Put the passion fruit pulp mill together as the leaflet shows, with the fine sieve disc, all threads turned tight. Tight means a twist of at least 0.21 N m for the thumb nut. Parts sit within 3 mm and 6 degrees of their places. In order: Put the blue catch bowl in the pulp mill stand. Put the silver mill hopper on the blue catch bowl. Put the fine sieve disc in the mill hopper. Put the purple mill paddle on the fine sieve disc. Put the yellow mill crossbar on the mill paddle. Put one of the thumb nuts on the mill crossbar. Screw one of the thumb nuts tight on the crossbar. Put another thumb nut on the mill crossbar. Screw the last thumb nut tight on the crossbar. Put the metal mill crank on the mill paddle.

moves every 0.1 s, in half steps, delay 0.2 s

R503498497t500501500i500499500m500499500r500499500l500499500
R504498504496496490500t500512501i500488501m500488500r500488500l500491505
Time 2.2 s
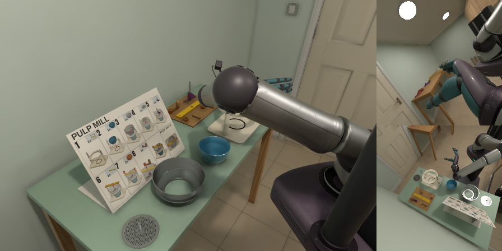C534 R575590453586505551549462421096t515488623i521606624m504606625r487607622l472604602e525559372

R505496514492492474500t500511501i500487501l500492504
R507494524487484455500t500514501i500487501m500488500r500489500
R509494533480480439500t500513500i500488500m500488500r500488500l501489503
R509496536473478432500t500512500i500489500m500488500r500488500l500487502e473578495
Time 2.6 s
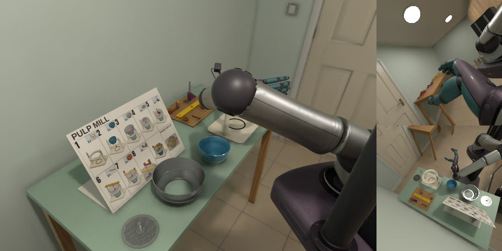C534 R575590455585499553548456424081t515499624i521593625m504596625r487596622l472596607e524560372

R506500538464478431500t500512500i500490500m500488500r500488500l500487501e476574490
R505504540459480431500t500511500i500489500m500488500r500488500
R505508537454480433500t500510500i500489500m500488500r500488500l500492499
R508516537449482435500t500508500i500494500m500495500r500495500l500497500
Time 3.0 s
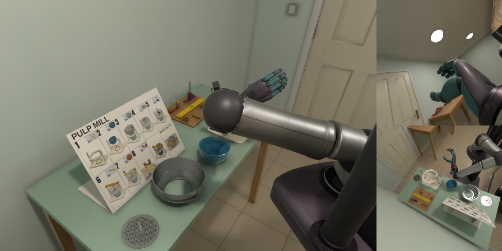C534 R576588462572478565534428439052t515513625i521580626m504581625r488581622l473580610e520572372

R508524537442486442500t500502500i500496500m500495500r500496500l500496500
R509534536439490448500t500503500r500498500
R511540534436492451500t500503499i500496499e496512482
R514548531431492455500t500500499i500499500
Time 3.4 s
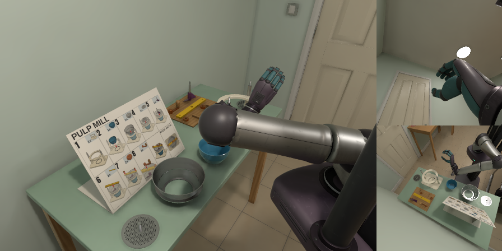C534 R576591469557477579507406467035t515521625i521571626m504572625r488573622l473574609e518581370

R516556529429492461500t500501500
R519564523424494468500
R521570519423496472500
R521576510420496475500
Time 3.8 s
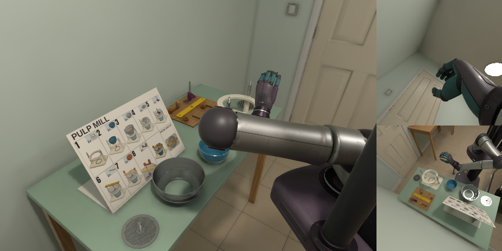C534 R577601475549496587482402506032t515523624i521570626m504570625r488571622l473573609e518581368

R521582505420494480500
R520586498418492487500
R517588489418490493500
R510588482417486500500
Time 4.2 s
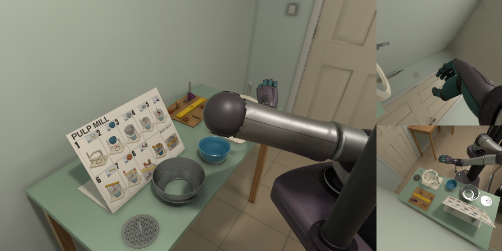C534 R581617477548534581467422553031t515524624i521570626m504570625r488571622l473573609e521568368

R503586475419480508500
R495580469422476517500
R487576463425472523500
R478568460427468528500
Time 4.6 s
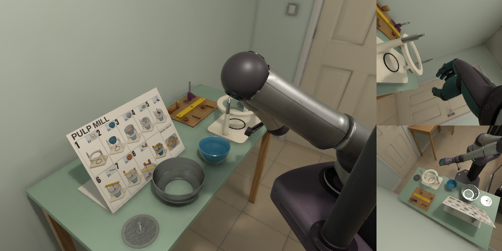C534 R581634473540569560462453579031t515524624i521570626m504570625r488571622l473573609e533545376

R471558456432462533500
R464546454437458539500
R460534453443456544500e658440583
R456522454450454549500e630470580
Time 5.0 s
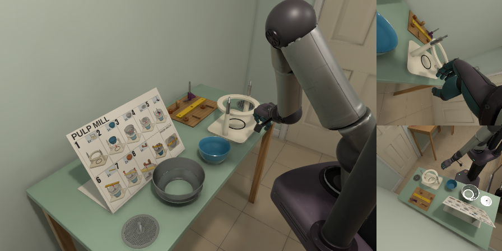C534 R576646465517593532451479585031t515524624i521570626m504570625r488571622l473573609e560525392

R453514454457450553500e598498581
R453506454462448556500
R453498457466446557500
R457486461484444549500
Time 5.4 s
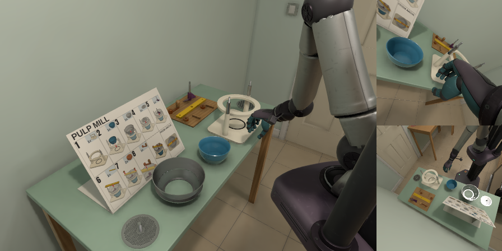C534 R568649457488599510436484575031t515524624i521570626m504570625r488571622l473573609e575522401

R462478467509440538500
R465470473533438532500
R468466481546438528500
R468478487545444526500
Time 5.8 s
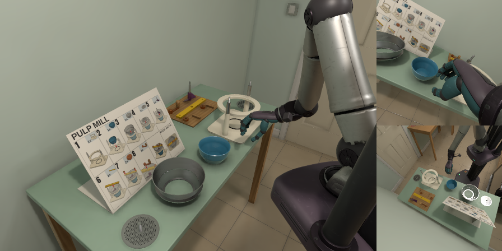C534 R559646450461592497418467547031t515524624i521570626m504570625r488571622l473573609e584527415

R468498492539452520500
R469522494527468516500
R475538497514482509500
R482538498
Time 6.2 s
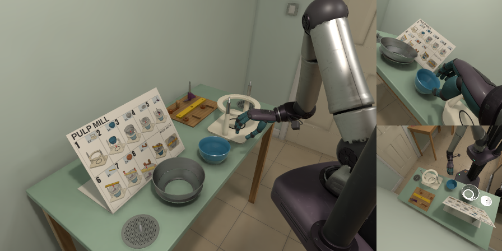C534 R553643449450586504415450515031t515524624i521570626m504570625r488571622l473573609e585531419

R490530498
hold
R499506499
hold
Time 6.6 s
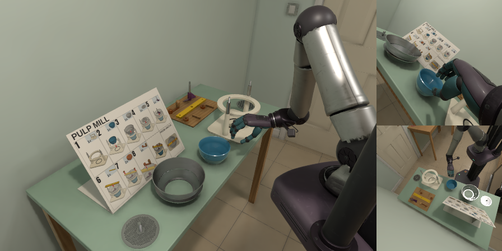C534 R550649449447585505416447508031t515524624i521570626m504570625r488571622l473573609e584537425

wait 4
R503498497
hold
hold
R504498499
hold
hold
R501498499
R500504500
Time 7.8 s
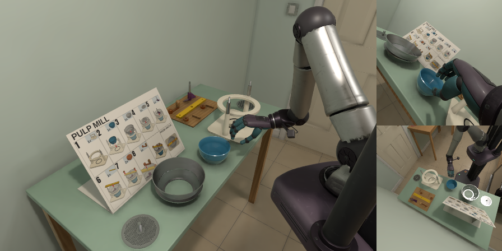C534 R550650449447585505416447509031t515524624i521570626m504570625r488571622l473573609e583538426

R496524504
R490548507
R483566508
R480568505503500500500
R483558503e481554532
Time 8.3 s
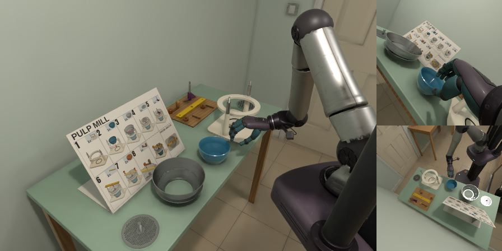C534 R549654450447585505416447509031t515524624i521570626m504570625r488571622l473573609e582543430

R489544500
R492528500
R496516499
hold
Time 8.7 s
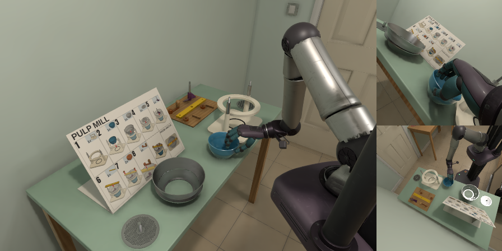C534 R546663451447585506416447508031t515524624i521570626m504570625r488571622l473573609e580550434

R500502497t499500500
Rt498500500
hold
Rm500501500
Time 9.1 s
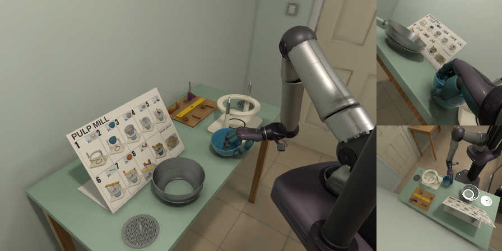C534 R546666451447585506416447508032t515523624i521570626m504570625r488571622l473573609e580552435

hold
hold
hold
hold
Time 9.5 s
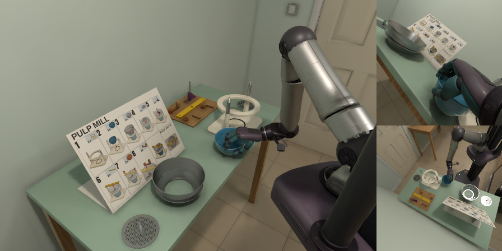C534 R545666451447585506416447508032t515523625i521570626m504570625r488571622l473573609e580552435

R509476497
R517452497t500501500
R526430498m501501501
R531424498
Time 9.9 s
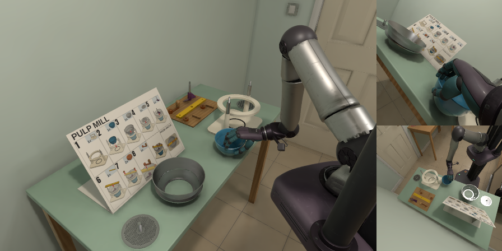C534 R546664451447585506416447508032t515523625i521570626m504570625r488571622l473573609e580551435

R548426506500506500500
R569428517500512500500m499499500
R591432528499518501500
R598442533499520501500
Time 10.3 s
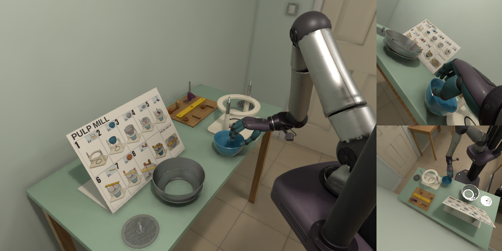C534 R553650452448585507416447510032t515524625i521570626m504571626r488571622l473573609e585539427

R580476531499520501500
R550512526499518499500
R520536517500514500500
R501540510500510500500
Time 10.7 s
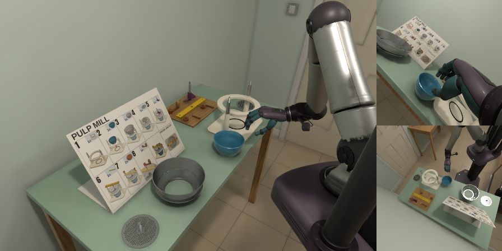C534 R567645457448585513418447520031t515524625i521570626m504570626r488571622l473573609e592535426

R494530503
R494518500
hold
hold
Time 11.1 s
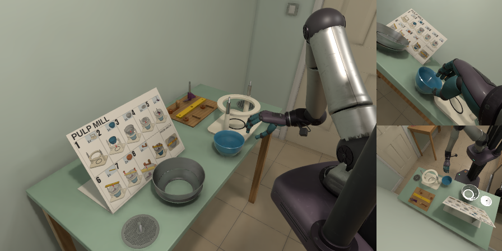C534 R567650459449585515419447524031t515524625i521570626m504570626r488571622l473573609e592540430

R501500499
hold
R501500499
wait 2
R489520500e487518513
R479542501
R472562502
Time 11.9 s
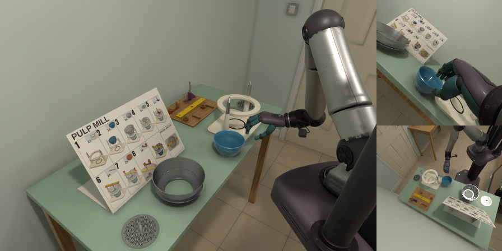C534 R567651459449585515419447524031t515524625i521570626m504570626r488571622l473573609e592541431

R474566505
R479556504
R486544503
R492528500
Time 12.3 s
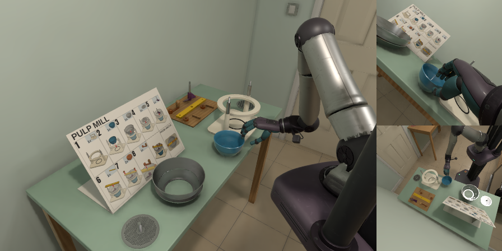C534 R563659460449585515419447524031t515524625i521570626m504570626r488571622l473573609e589547435

R496516501
hold
R499502499
R500500497
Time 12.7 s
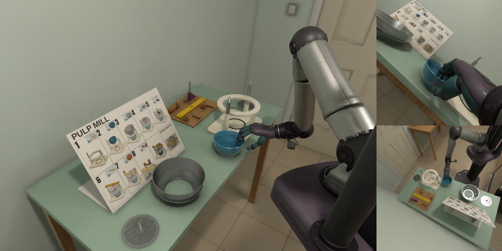C534 R561666460449585515419447524031t515524625i521570626m504570626r488571622l473573609e589553439

hold
hold
Rt500505500i500494500m500494500r500495500l500496500
hold
Rt500505500i500493500m500494500r500494500l500496500
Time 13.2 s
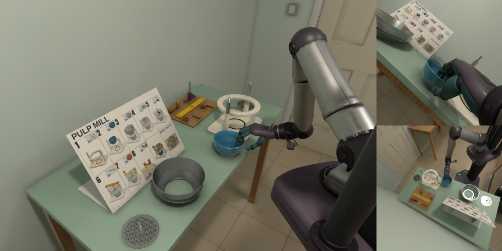C534 R561666460449585515419447524031t515524625i521570626m504570626r488571622l473573609e589553439

Rt500505500i500493500m500493500r500494500l500495500
Ri500493500m500494500r500494500l500495500
Rt500504500i500493499m500493499r500499500l500495500
Rt500505500i500498499m500493499l500495500
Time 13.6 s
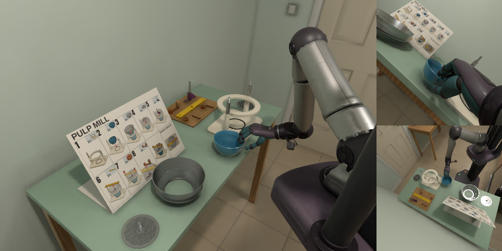C534 R561666460449585515419447524016t515530625i521561626m504561626r487564622l473567609e589553439

Rt500505500m500494500l500494500
Rt499505500m500499500l500494500
Rt499505499l500494500
Rt500505499l500493500
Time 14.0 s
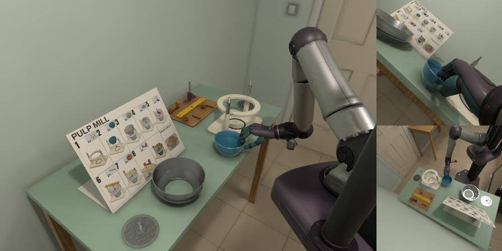C534 R560666460449585515419447524006t516535625i521558625m503555626r488563622l472562610e589553439

R501500499t500505500l501494499
Rt501507498i500497499m501497499r500498499
Rt501514495i500493498m501494498r500497499
R501498499t502519491i499489496m501492496r500497499l500499500
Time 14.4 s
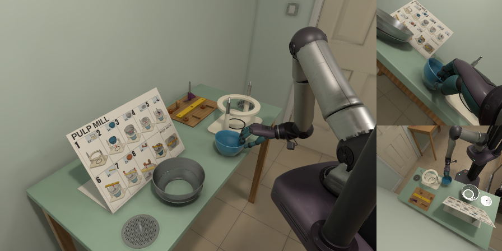C534 R561666460449585515419447524002t515540625i521558625m503556626r488564622l472555610e589553439

R501484499l500499500
R501466499t501519492i499490496m500491496l500498500
R501440499t501518492r500498500
R501424499t501515494i500491497m500492497
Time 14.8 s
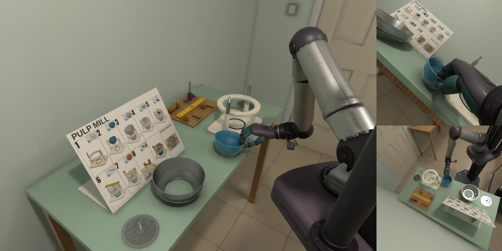C534 R561666460449585515419447524000t516542623i521557625m504555626r487561621l472554609e589553438

R501420499i500489496
R501430499t501518493i500488496m501492496r500497499
R501452499
R501470499
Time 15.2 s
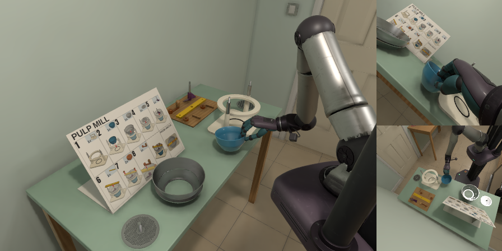C534 R561653460449585515419447524000t516542623i521558625m503554626r487561622l472552609e589540430

Rm501492496
hold
R501496499
hold
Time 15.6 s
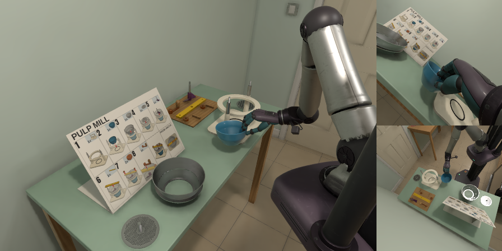C534 R561649460449585515419447524000t516542624i521558625m504554626r487560621l472552609e589538427

hold
R513470499503508503500
R528444498506516506500t499518492i499488495
R561428500508526509500e526452458
R589434500510530510500e539462468
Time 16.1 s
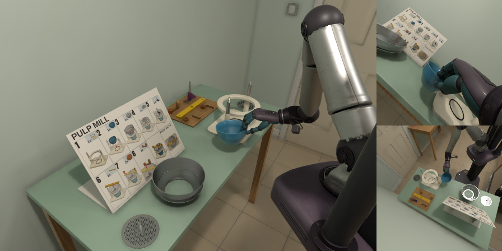C534 R562645461449584517420446527000t516542624i521558625m504554626r487560621l472552609e590535425

R616456505511534509500
R630478508511534509500
R637494507511534509500
R637504507511534509500
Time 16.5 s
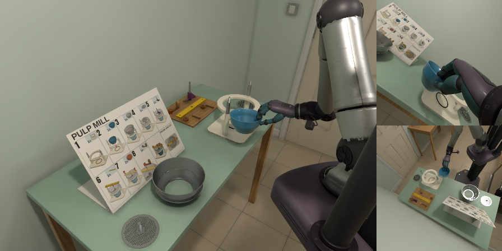C534 R576636461450581530427442536000t516542624i521557625m504554626r487560621l472552609e595530421

R630522505511534509500
R614546506511534509500
R581576506510532507500
R545594509511528506500
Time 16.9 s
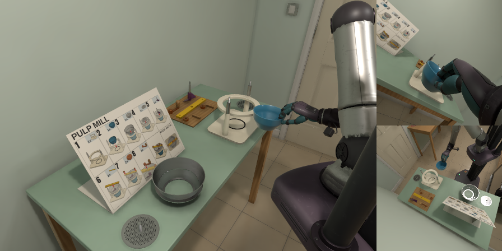C534 R599638463453577544438436546000t516542624i521557625m504554626r487560621l472552609e607534426

R513588510508520503500
R497568511507514502500t499517493r501498499
R491540508504508501500
R491522503
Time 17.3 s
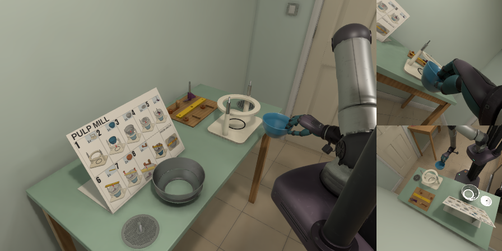C534 R607654466459572556448431551000t516542624i521557625m504554626r487560621l472552609e619553438

hold
hold
hold
hold
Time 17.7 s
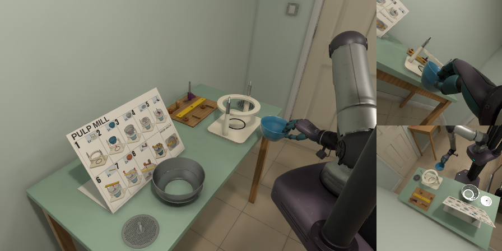C534 R606657467460572557450431552000t516542624i521557625m504554626r488560621l472552609e620556440

hold
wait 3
R484508512e486510508
R468518528503502500500
R453524543
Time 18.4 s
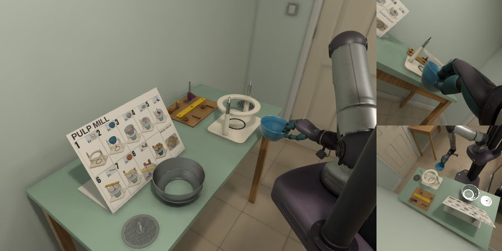C534 R606657467460572557450431552000t516542624i521557625m504554626r488560621l472552609e620556440

R448520550t498517493m500491495
R447512554
R445504556
R445500556
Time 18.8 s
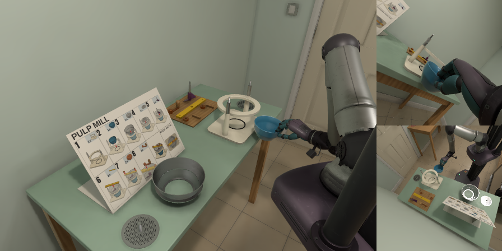C534 R598661475460572558450431552000t516541624i521557625m503554626r488560621l472552609e614558442

R444498554
R448500550
R454502544
R464506535
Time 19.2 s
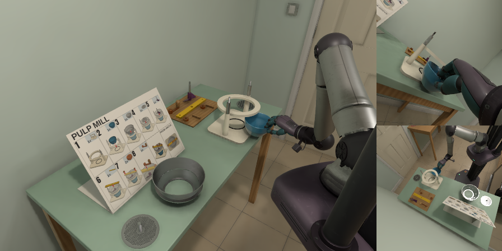C534 R589661484460572557450431552000t516541624i521557625m503554626r488560621l472552609e609558442

R474510525
R484508515
R491506508
hold
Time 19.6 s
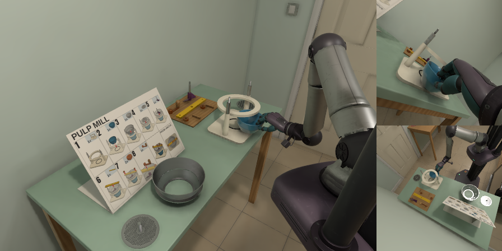C534 R583663490460572557450431552000t516541624i521557625m503554626r488560621l472552609e606559443

hold
hold
Rt499508497i500494498m501496498r500499500
Rt501500500i500500501m500499500r500499500
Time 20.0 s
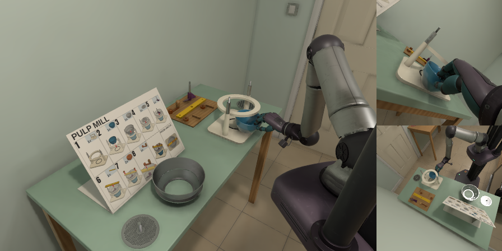C534 R582664491461572558450431552000t515541624i521557625m503554626r488560621l472552609e606560443

Rt500498500i500502500m500502500r500502500l500502500
R501500499t500496500i500504500m500504500r500504500l500505500
Rt499491500i500508499m500508500r500505499l500510500
Rt499489500i500509499m500509499r500509500
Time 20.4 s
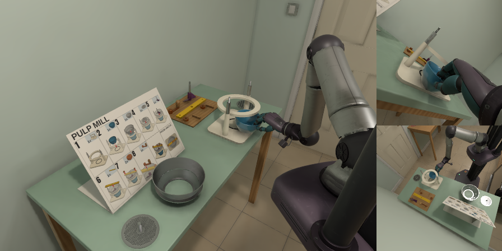C534 R582664491460571558450430552003t516540624i521559626m503556626r488561621l472553609e606560443

Rt499493500i500505500m501506499r500504500l500507500
Ri500498500m501502499r500499501l500505500
Rr500496501
hold
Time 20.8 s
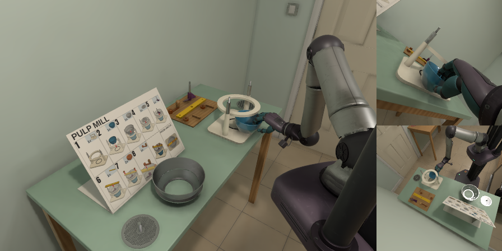C534 R582664491460571558450430551021t515530624i521568625m503564625r488569621l472563609e606560443

hold
R506474492t500487500i500513500m500513500r500512500l500512500
R516450482t500475500i500523500m500524500r500520500l498524500
R539436460t500466500i500534500m500532500r500530500l498529497
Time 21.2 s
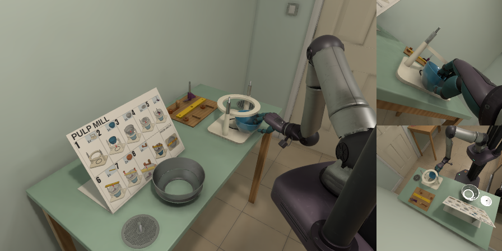C534 R582664491460571558450430551019t515529624i521564625m504564625r488565622l472566609e606560443

R559440443496502501500l500522494
R557466453479516510500m500516500r500516499l502511495
R543488478460532516500m500506500
R528508500446544527500m500502500
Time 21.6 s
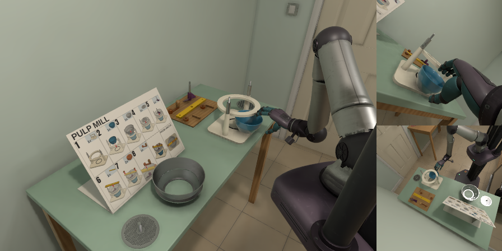C534 R588654485461572557451431553088t515495624i521599626m504597625r488596622l471596607e609550438

R522516509444550534500
R524520510447552540500
R524522510451552544500
R520520512457548547500
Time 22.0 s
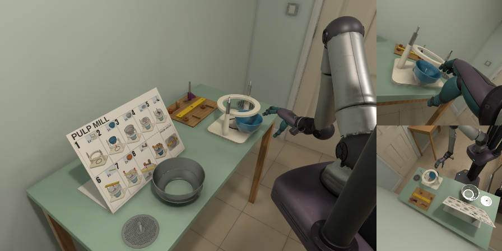C534 R594656484461581544477445580092t515493624i521600625m504601625r488601622l473597606e611544434

R514520512465546547500
R504516513475540546500e518514507
R496516513485534542500
R488514514491530539500
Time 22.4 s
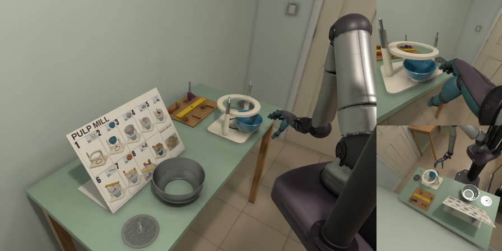C534 R596659486452579537510463592092t515493624i521600625m504601625r488601622l473597606e614543433

R484514515492530538500
R484512515492530538500
R483512517494530539500
R483512514494528539500
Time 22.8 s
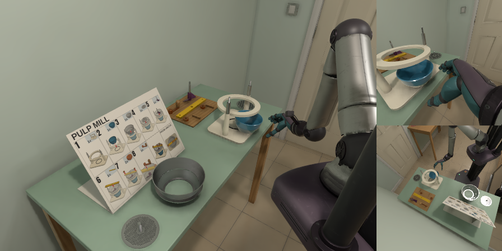C534 R594661488441570541536477590092t515493624i521600625m504601625r488601622l473597606e617547435

R483512514494528537500
R486510511494524531500
R489508508495518524500
R494504506498512516500
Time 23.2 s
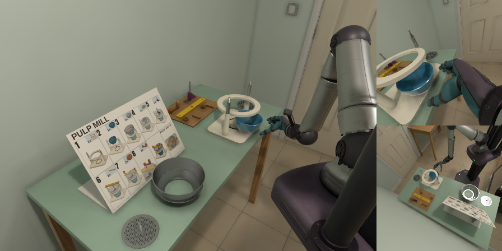C534 R591663492434557549555491583092t515493624i521600625m504601625r488601622l473597606e620552438

R497502503498508510500
hold
hold
hold
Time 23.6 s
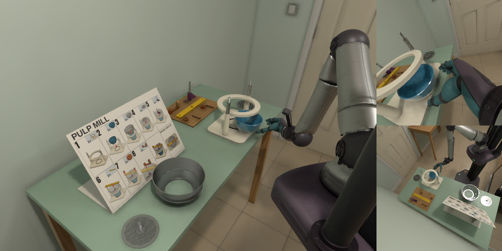C534 R590664493433550554563500578092t515493624i521600625m504601625r488601622l473597606e621555439

R483502514
R466506528
R454506539
R457504539
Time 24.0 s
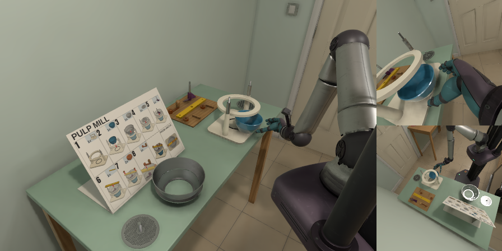C534 R588664494433550555563500577092t515493624i521600625m504601625r488601622l473597606e621555439

R463502536
R463502533
R463502533t501501501
R463502533
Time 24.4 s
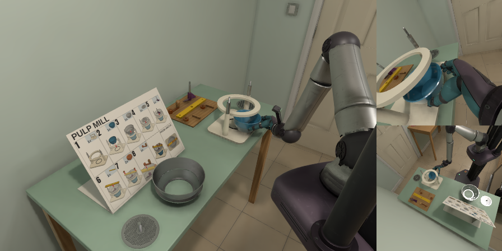C534 R580666502433550554563500578093t514492624i521601625m504601625r488601622l473597606e615557441

R465502533
R467502532t501502501
R476500524
R483500514
